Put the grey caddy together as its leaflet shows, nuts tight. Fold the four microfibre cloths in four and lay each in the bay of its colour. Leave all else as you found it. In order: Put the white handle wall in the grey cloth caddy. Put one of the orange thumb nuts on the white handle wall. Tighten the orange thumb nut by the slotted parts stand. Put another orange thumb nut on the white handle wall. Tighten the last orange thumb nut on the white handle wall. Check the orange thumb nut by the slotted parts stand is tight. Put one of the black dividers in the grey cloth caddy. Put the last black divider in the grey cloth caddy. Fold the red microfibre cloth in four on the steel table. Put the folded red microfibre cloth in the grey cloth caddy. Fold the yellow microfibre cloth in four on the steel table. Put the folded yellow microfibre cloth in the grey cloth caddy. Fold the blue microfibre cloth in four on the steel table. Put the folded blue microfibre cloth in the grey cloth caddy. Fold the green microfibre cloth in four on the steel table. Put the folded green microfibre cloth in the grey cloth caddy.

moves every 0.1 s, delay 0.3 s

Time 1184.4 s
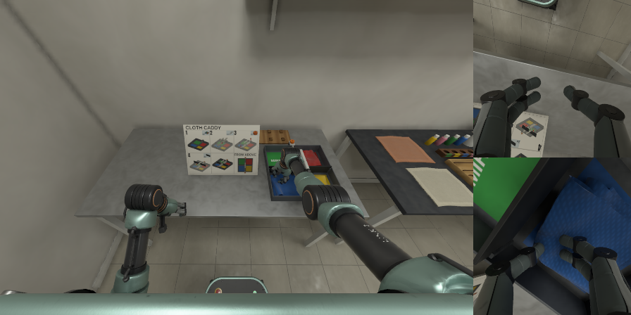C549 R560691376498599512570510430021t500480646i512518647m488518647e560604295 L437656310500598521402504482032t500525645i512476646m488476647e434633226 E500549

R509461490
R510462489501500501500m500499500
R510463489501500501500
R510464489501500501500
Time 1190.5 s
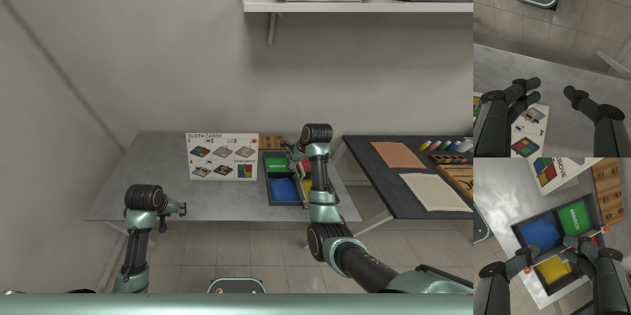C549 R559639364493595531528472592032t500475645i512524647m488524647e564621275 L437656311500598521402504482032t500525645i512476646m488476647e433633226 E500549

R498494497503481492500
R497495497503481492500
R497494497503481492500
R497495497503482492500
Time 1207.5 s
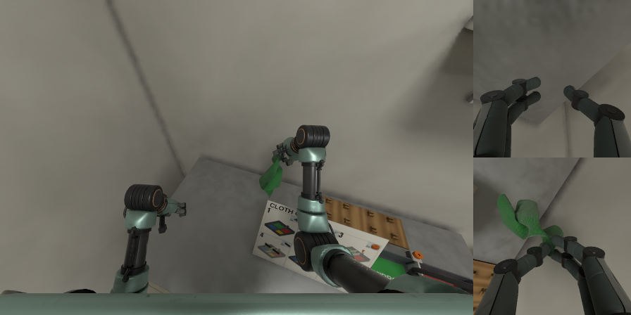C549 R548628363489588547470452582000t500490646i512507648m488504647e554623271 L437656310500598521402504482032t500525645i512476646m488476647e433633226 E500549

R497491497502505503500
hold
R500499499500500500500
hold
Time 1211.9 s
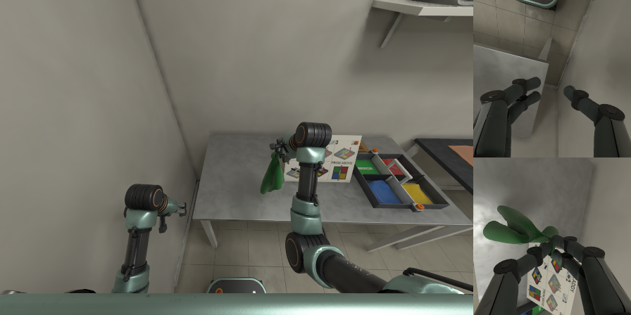C549 R546620363490584554486445583000t500490646i512507648m488504647e550623273 L438656312500598521402504482032t500525645i512476646m488476647e435633229 E500549

hold
hold
hold
hold
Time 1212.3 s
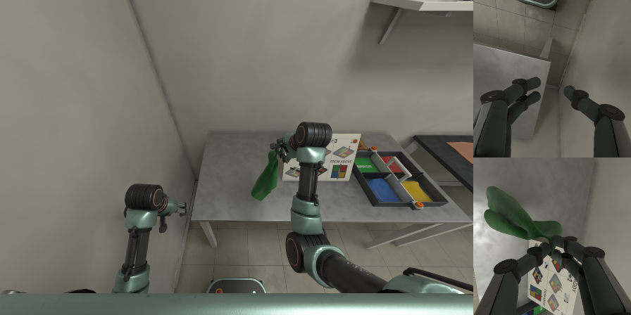C549 R545621361489584553486446583000t500490646i512507648m488504647e547623269 L437656310500598520402503482032t500525645i512476646m488476647e433632225 E500549

hold
hold
hold
hold
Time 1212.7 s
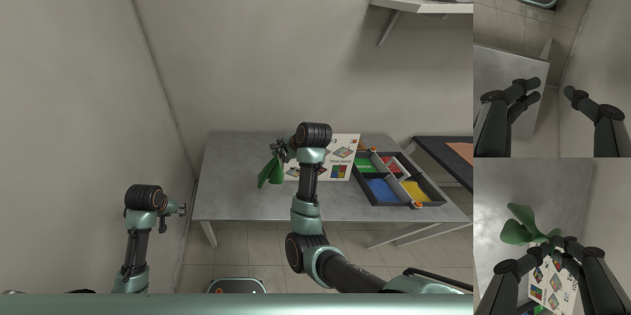C549 R545620362490584553486446583000t500490646i512507648m488504647e548623271 L437656311500598521402504482032t500525645i512476646m488476647e434633227 E500549

R498497497500500501500 L501498500498496498500
R496496498499499503500 L503498503496492495500
R494495500498499504500 L505497508494489492500
R494495501497499504500 L506497509493487491500
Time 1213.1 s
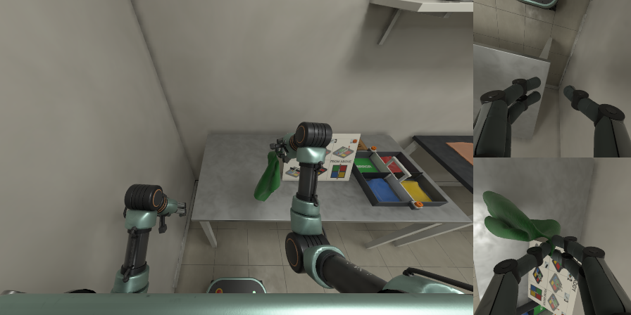C549 R545620361489584553486446583000t500490646i512507648m488504647e548623270 L437656311500598520402504481032t500525645i512476646m488476647e433633227 E500549

R493495500497499505500 L506497510493486490500
R494494499498499505500 L506497508493486490500
R494493498498499505500 L506497508493486490500
R493493499498499505500 L506497508493486490500
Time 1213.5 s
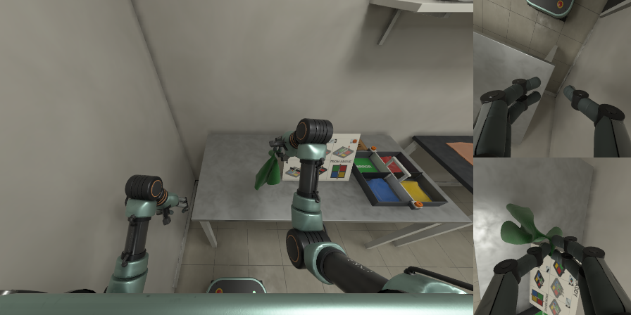C549 R542618362483585550488448585000t500490646i512507648m488504647e549621273 L440655314509599512408513463032t500525645i512476646m488476647e429632236 E500549

R494494500498499505500 L505497508493486490500
R494494500497499505500 L506496509493486490500
R494494499497499506500 L506496509493485490500
R493494499498499506500 L506497509493486490500
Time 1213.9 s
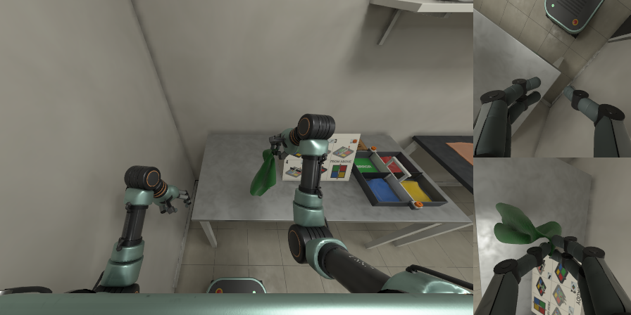C549 R539616362477585547491450586000t500490646i512507648m488504647e551620276 L442654318521598505419520444032t500525645i512476646m488476647e423631243 E500549

R493494499498499505500 L506497508493486490500
R494494499498499505500 L506497507493486490500
R494494499498499505500 L506497507493486490500
R494494500498499505500 L506497508493486490500
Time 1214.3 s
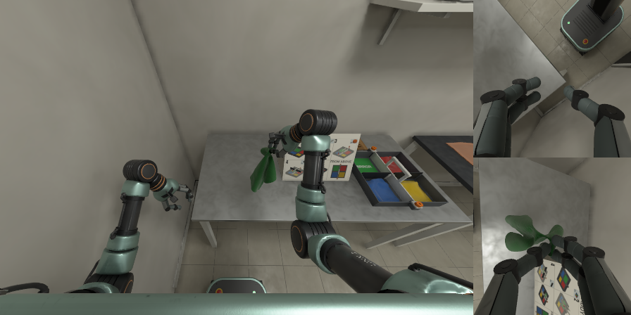C549 R536614362470585544493452588000t500490646i512507648m488504647e552619278 L445653321534594500436524427032t500525645i512476646m488476647e419629248 E500549

R493494500498499505500 L506497509493486490500
R494494500498499505500 L506498508493486490500
R494494499497499505500 L506498508493486490500
R494494499497499505500 L506497508493486490500
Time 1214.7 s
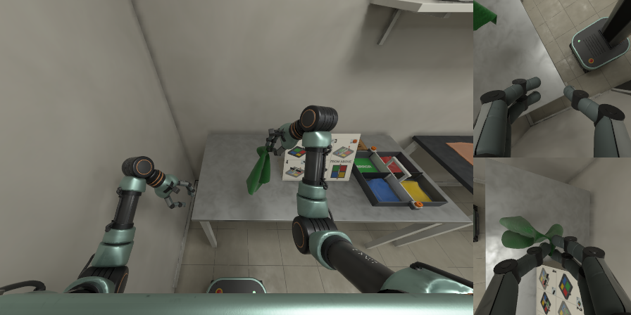C549 R533612362464584541495455589000t500490646i512507648m488504647e554617280 L448652325547588499455523413032t500525645i512476646m488476647e415627251 E500549

R493494499498499505500 L506497508493486491500
R493494499498499505500 L506497507493485491500
R494494499498499505500 L507497507493485490500
R494494500498499505500 L507498507493486490500
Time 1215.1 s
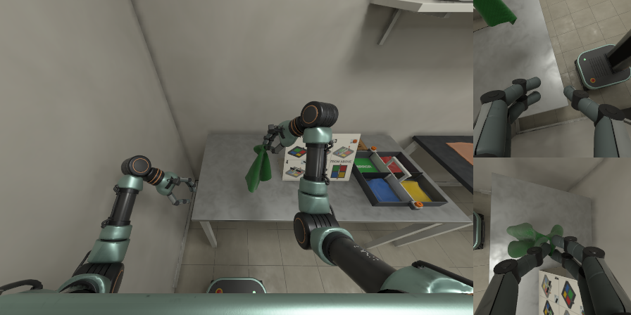C549 R531610362458583537497458591000t500490646i512507648m488504647e555616282 L450652328558582500474519405032t500525645i512476646m488476647e413626251 E500549

R494494500498499505500 L506498507494486490500
R494494500498499505500 L506497508493486490500
R494495499497499505500 L506497508493486490500
R494494499497499506500 L508499509494487490500
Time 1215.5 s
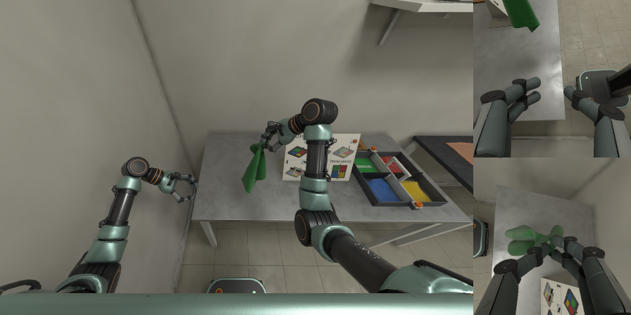C549 R527608363451581534499460592000t500490646i512507648m488504647e556614284 L453651333569572506499510400032t500525645i512476646m488476647e411625251 E500549

R494494499498499506500 L514507513497491487500
R494494499498499505500 L519514517501497484500
R495495500498499504500 L519516517503499485500
R496496500499499503500 L514512513503500489500
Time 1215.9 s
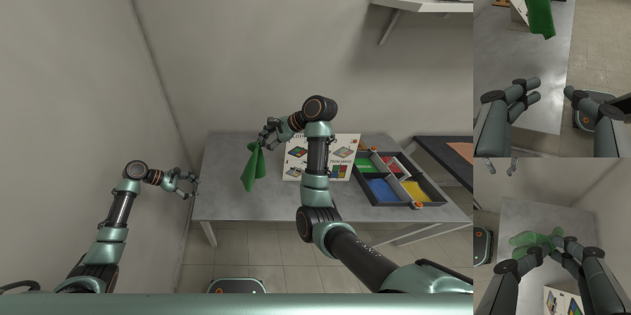C549 R525606363445578530500464593000t500490646i512507648m488503647e557613285 L457651337578562513516500401032t500525645i512476646m488476647e412626250 E500549

L508506507501500494500
hold
hold
hold
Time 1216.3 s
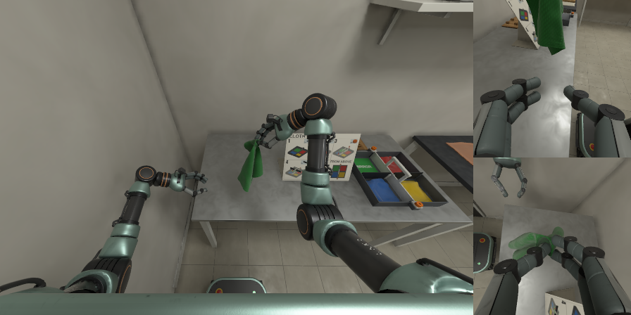C549 R523605363441576528501466594000t500490646i512507648m488503647e557612286 L463656343587547515517500401032t500525645i512476646m488476647e417626254 E500549

hold
hold
R501500500
hold
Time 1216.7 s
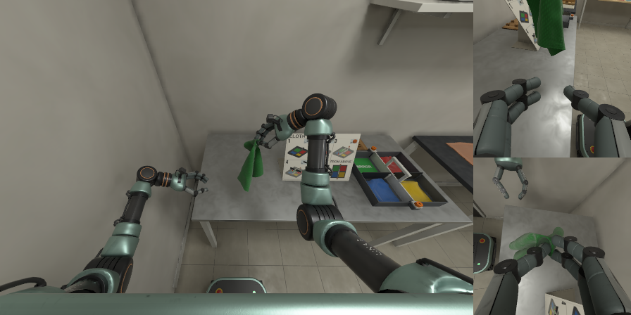C549 R523605363441576528500465594000t500490646i512507648m488503647e557613286 L463656343587547515517500401032t500525645i512476646m488476647e418626255 E500549

R501499499
hold
hold
hold
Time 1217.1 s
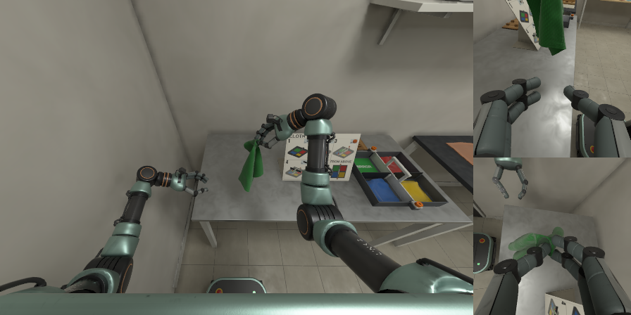C549 R523605363441576528500466594000t500490646i512507648m488503647e557612286 L463656343587547515517500401032t500525645i512476646m488476647e417626255 E500549

R501500499 L501500499
R501506499e501506501 L501506499e501507501
R501515499e500515501 L501514499e500515501
R500522498e500522501 L500521499e500522501
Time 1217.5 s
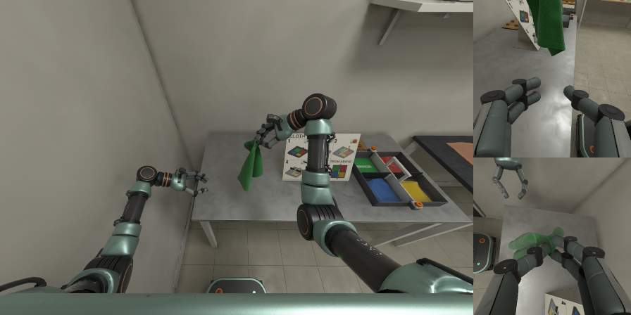C549 R523605363441576528500465594000t500490646i512507648m488503647e557612286 L463656343587547515517500401032t500525645i512476646m488476647e418626255 E500549

R500522499e500522501 L500522499e500523501
R500519499e500520502 L500519499e500521501
R501512499e500513502 L500512499e500514501
R501503498
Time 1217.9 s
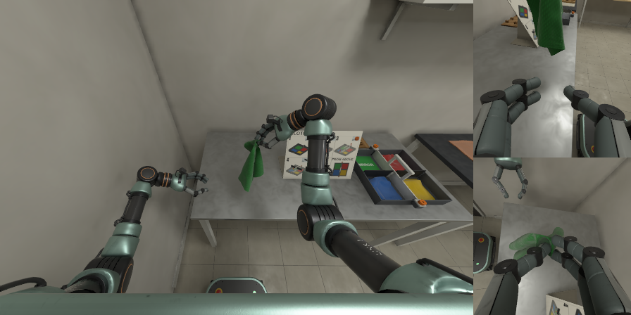C549 R523605363441576528500466594000t500490646i512507648m488503647e557611286 L463657343587547515517500401032t500525645i512476646m488476647e418625255 E500549

hold
hold
hold
R500500499
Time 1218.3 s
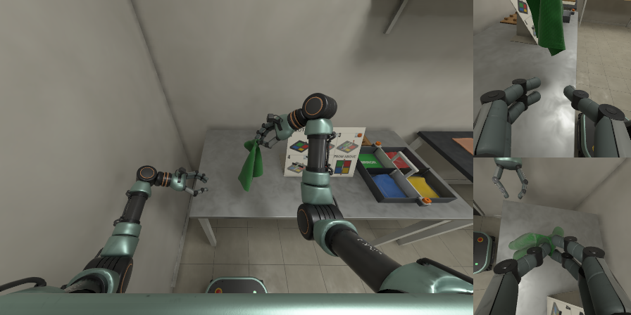C549 R523605363441576528500465594000t500490646i512507648m488503647e557612286 L463656343587547515517500401032t500525645i512476646m488476647e417626255 E500549

L501499499
hold
hold
hold
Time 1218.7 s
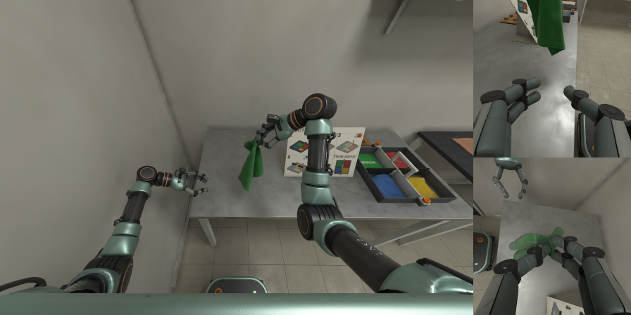C549 R523605363441576528500466594000t500490646i512507648m488503647e557612286 L463656343587547515517500401032t500525645i512476646m488476647e417626255 E500549

hold
hold
hold
hold
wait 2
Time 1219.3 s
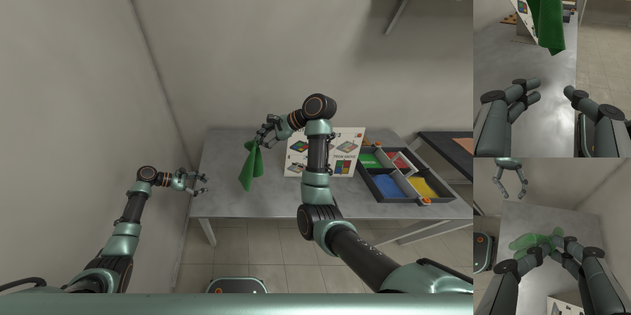C549 R523605363441576528500466594000t500490646i512507648m488503647e557612286 L463656343587547515517500401032t500525645i512476646m488476647e418626255 E500549

L504499507502500493500
L508499516503500486500
L510499521503500482500
L510499521503500482500
L510499520503500482500
L510499518503499484500
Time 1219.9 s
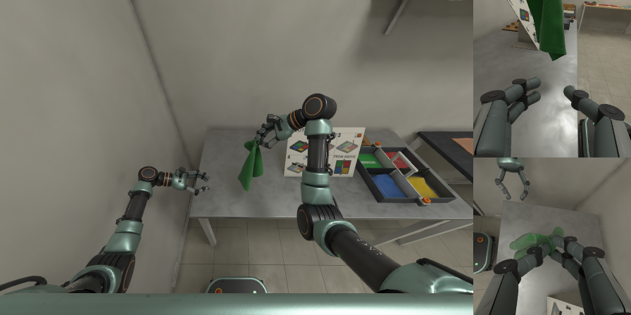C549 R523605363441576528500465594000t500490646i512507648m488503647e557612287 L465656348592535515516500401032t500525645i512476646m488476647e420625261 E500549

L506499510502499490500
hold
L500498499
hold
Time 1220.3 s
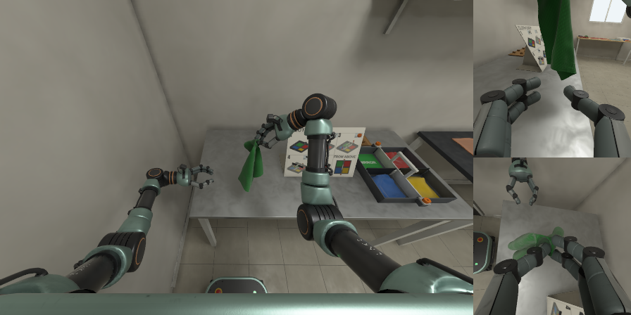C549 R523605363441576528500466594000t500490646i512507648m488503647e557612286 L469655356598511517517500401032t500525645i512476646m488476647e424620272 E500549

hold
hold
hold
hold
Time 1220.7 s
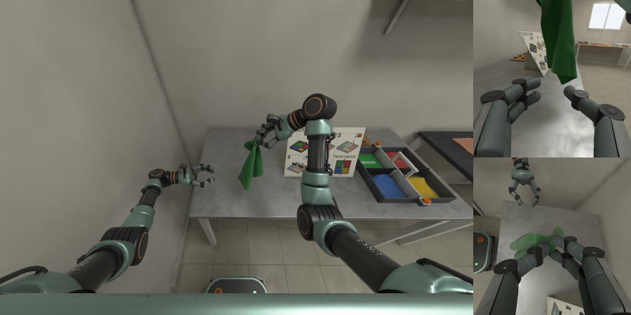C549 R523605363441576528500465594000t500490646i512507648m488503647e557612286 L469655356598510517517500401032t500525645i512476646m488476647e424620273 E500549

hold
hold
hold
hold
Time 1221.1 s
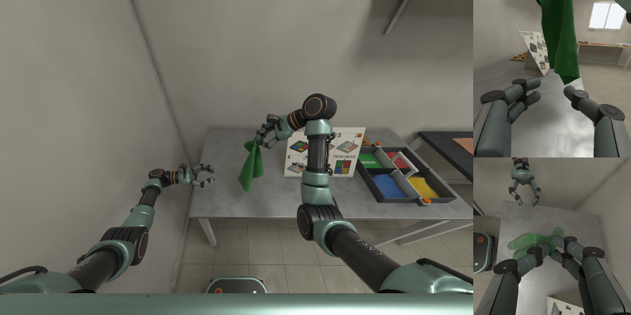C549 R523605363441576528500466594000t500490646i512507648m488503647e557612286 L469655356598510517517500401032t500525645i512476646m488476647e424620272 E500549

hold
hold
L507499499500502501500t500504500i500495500m500496500
L514499499500504503500t500513500i500487500m500487500
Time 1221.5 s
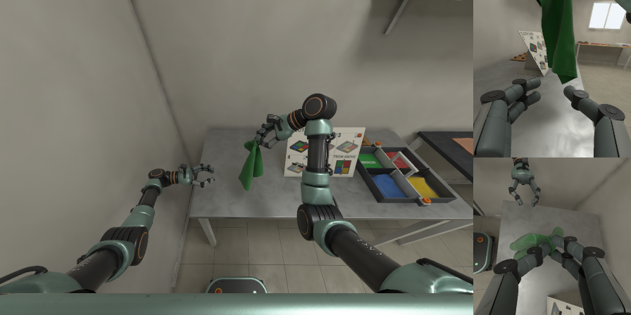C549 R523605363441576528500465594000t500490646i512507648m488503647e557612286 L469655356598510517517500401032t500525645i512476646m488476647e424620272 E500549

L521498500500507504500t500519500i500481500m500481500
L524497500500508505500t500516500
L526497501500508505500i500490500
L526499500500508505500
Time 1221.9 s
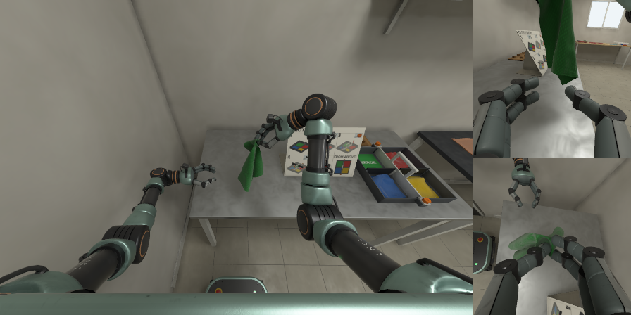C549 R523605363441576528500465594000t500490646i512507648m488503647e557612286 L473655356598513513514500401046t500532646i512469646m488469647e427619275 E500549

L526498500500508506500m500498500
L525498500500508506500
L525498500500508506500
L525499500500508505500
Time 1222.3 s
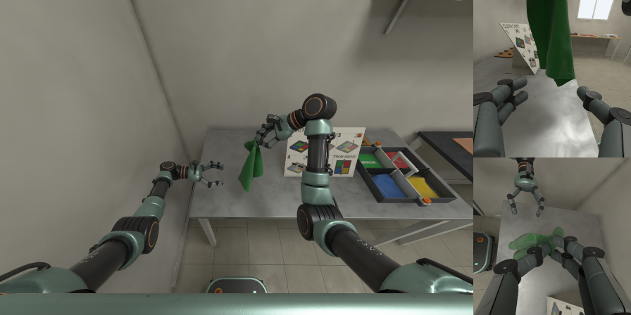C549 R523605363441576528500465594000t500490646i512507648m488503647e557612286 L483655357598519502502501400071t500545646i512457646m488457647e433616281 E500549

L526501499500506504500
L526503497
L527505496
L525506495
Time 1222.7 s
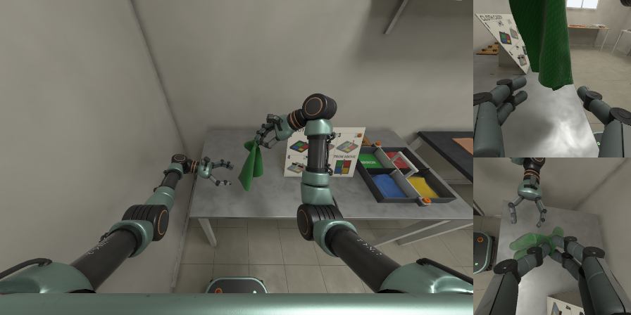C549 R523605363441576528500465594000t500490646i512507648m488503647e557612286 L493655357596526491491500400072t500545646i512456646m488456647e439610288 E500549

L521505496
L517503496
L509501498
hold
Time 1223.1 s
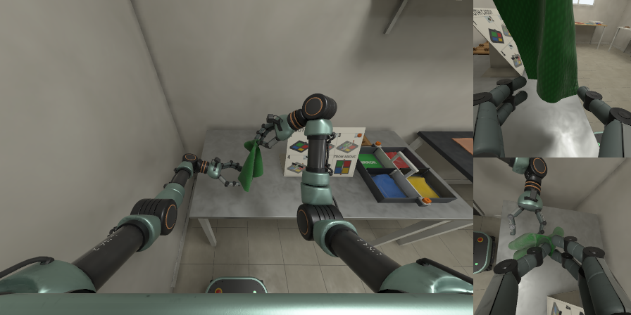C549 R523605363441576528500465594000t500490646i512507648m488503647e557612286 L504658356596528490489500401072t500545646i512456646m488456647e445609289 E500549

hold
hold
hold
hold
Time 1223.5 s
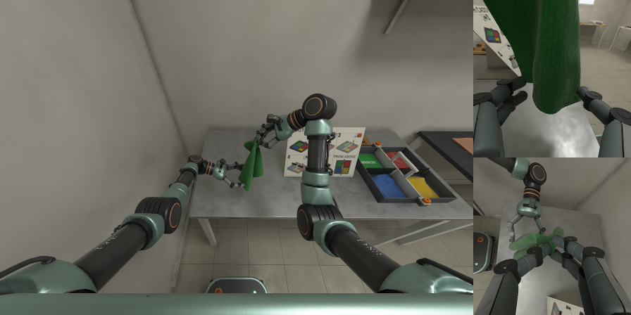C549 R523605363441576528500466594000t500490646i512507648m488503647e557612286 L507659356596528490489500401072t500545646i512456646m488456647e446609289 E500549

L500498497
L499497496
hold
hold
hold
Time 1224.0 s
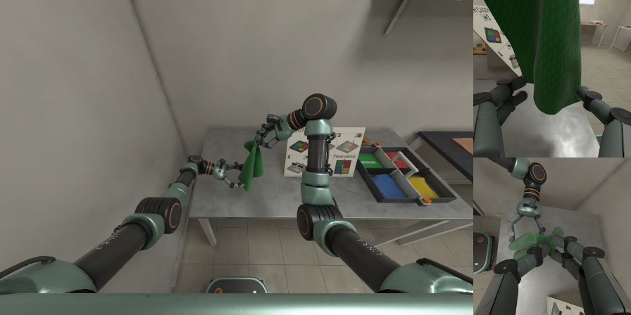C549 R523605363441576528500466594000t500490646i512507648m488503647e557612286 L507659356596528490490500401072t500545646i512456646m488456647e446609289 E500549

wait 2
Lt500498500i500502500m500501500
Lt500497500m500502500
Lt500499500i500501500m500501500
L500499499t500496500i500503500m500503500
Lt500499500i500501500m500501500
Lt500498500i500502500
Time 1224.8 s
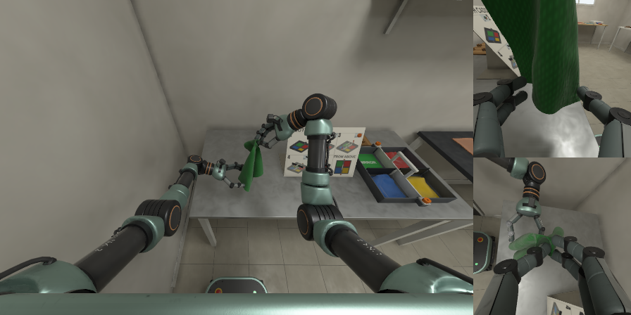C549 R523605363441576528500466594000t500490646i512507648m488503647e557612286 L507659355596528490489500401069t500543646i512457646m488457647e446610288 E500549

L500498498t500493499i500506500m500506499
Lt500499500i500501500m500501500
Lt500493500i500506500m500506500
Lt500499500i500502500m500502500
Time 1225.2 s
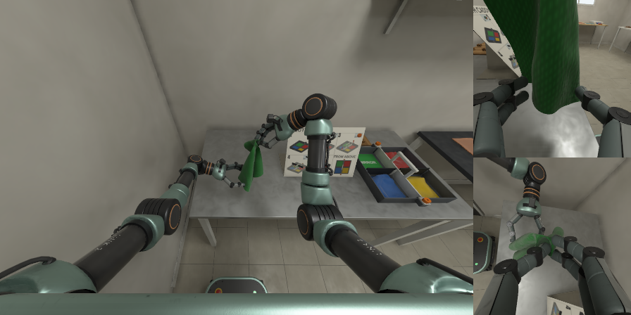C549 R523605363441576528500466594000t500490646i512507648m488503647e557612286 L507659356596528490489500401066t500541646i512459646m488458647e446610289 E500549

Lt500497500
L501498499t500492499i500506499m500506499
Lt500486498i500511499m500511499
Lt500483496i500514498m500514498
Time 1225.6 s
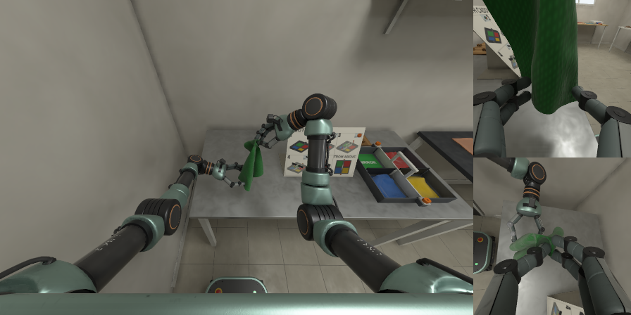C549 R523605363441576528500466594000t500490646i512507648m488503647e557612286 L507659356596528490489500401056t500536645i512463646m488463647e446610289 E500549

Lt500486496i500513498m500513498
Lt500491498i500509499m500509499
L500499499t500498501i500504500m500504500
Lt500502502i500500501m500500501
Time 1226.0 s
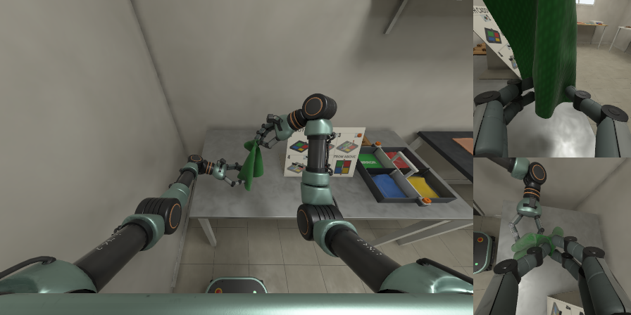C549 R523605363441576528500466594000t500490646i512507648m488503647e557612286 L507659356596528490489500401030t500521643i512475645m488474645e446609289 E500549

L500498499t500507503i500496502m500496502
Lt500510503i500493502m500494502
Lt500509502m500494501
Lt500506501
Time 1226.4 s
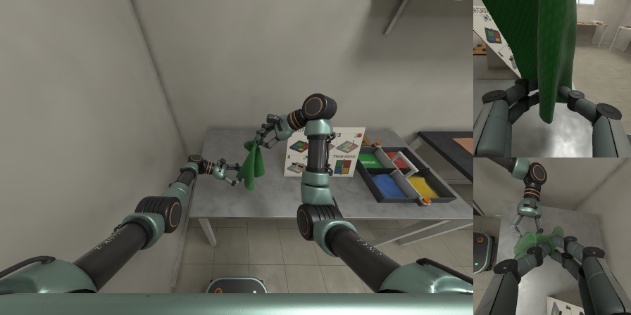C549 R523605363441576528500466594000t500490646i512507648m488503647e557612286 L507659356596528490489500401021t500518643i512480645m488480645e446608290 E500549

hold
hold
Lt500499500i500502500m500501500
Lt500496499i500504499m500503499
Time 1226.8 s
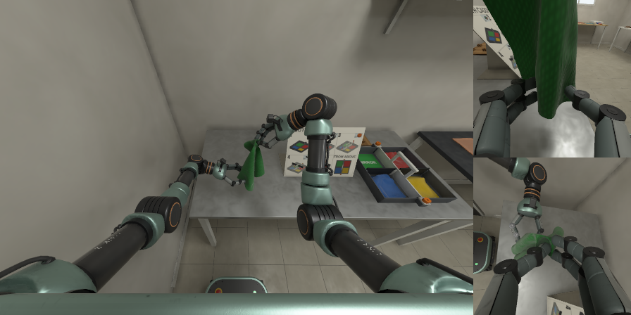C549 R523605363441576528500466594000t500490646i512507648m488503647e557612286 L507659356596528490489500401036t500527645i512474647m488474646e446608290 E500549

L500498499t500489497i500508498m500508498
Lt500484495i500512497m500512497
Li500511497m500511498
Lt500492498
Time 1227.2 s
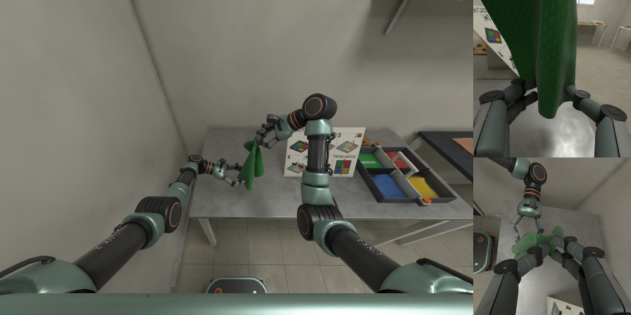C549 R523605363441576528500466594000t500490646i512507648m488503647e557612286 L507659356596528490489500401033t500526645i512476646m488475646e446608290 E500549

Li500504500m500505500
Lt500500502m500502501
L500498498t500499501i500502501m500502500
Lt500499501
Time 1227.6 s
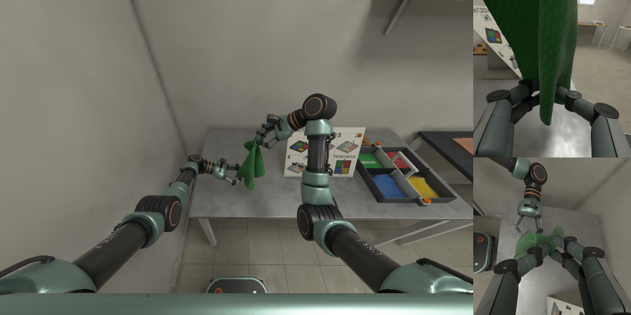C549 R523605363441576528500466594000t500490646i512507648m488503647e557612286 L507659356596528490489500401007t500511641i512487643m488486644e446608290 E500549

L501498499t500493498i500506499m500506499
Lt500495499i500505499m500505499
Lt500497500i500503500m500503500
Lt500501502i500500501m500500501
